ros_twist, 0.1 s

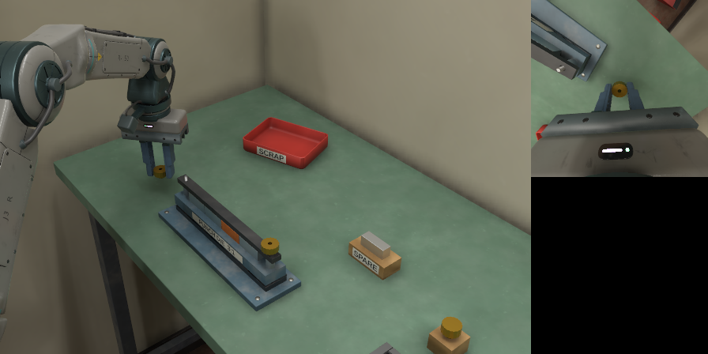R 638 222 55, -1 -1 -100, -37 93 -1, 27. Camera -74 -520 730, 67 47 -57, 56 -82 -2

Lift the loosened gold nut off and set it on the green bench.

twist: {linear: {x: -0.004, y: -0.001, z: -0.078}, angular: {x: -0.05, y: -0.01, z: -1.14}}
gripper: {position: 0.021}
